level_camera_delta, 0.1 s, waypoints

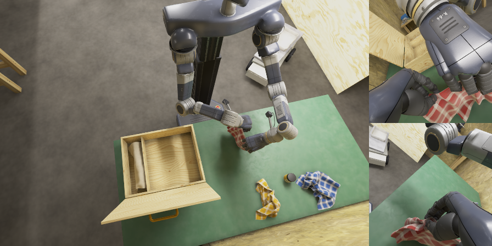R 307 1036 423, 0 100 2, 96 -1 28, 0, tips 13 46 121, 20 57 126, 3 56 125, -13 53 122, -28 54 110. L 337 1036 316, -3 99 10, 96 0 28, 0, tips 19 -49 121, 30 -57 126, 4 -49 123, -12 -48 121, -28 -50 109. Base. Camera 2060, 0 92 39, 100 0 0

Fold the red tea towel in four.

R500499500500500500515t502482503i501507500m501508500r501510499l500510500 L500498500500500500501t500476486i490519491m501504498r500500500l500499500 B500499500
